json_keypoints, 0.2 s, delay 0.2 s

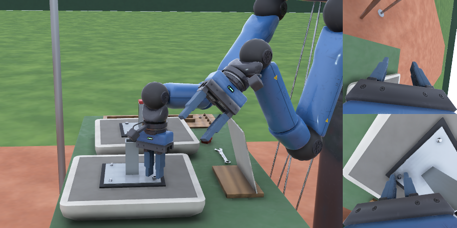R 577 109 98, 0 0 -100, 71 -70 0, 23. L 552 388 312, 72 26 -64, 69 -17 71, 60. Base. Camera 872 1318 587, -26 -93 -25, -96 27 1
{"right": {"points": [576.4, 109.5, 217.5, 561.6, 124.5, 97.5, 592.1, 94.2, 97.6]}, "left": {"points": [464.9, 356.5, 388.5, 579.3, 380.9, 340.1, 524.2, 394.5, 283.4]}, "base": [0.0, 0.0, 0.000]}

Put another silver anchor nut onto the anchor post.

{"right": {"points": [568.7, 107.0, 304.0, 575.2, 108.8, 182.3, 606.7, 81.0, 191.1]}, "left": {"points": [464.7, 356.3, 388.6, 579.0, 380.6, 340.2, 524.0, 394.2, 283.5]}, "base": [0.1, 0.0, 0.000]}
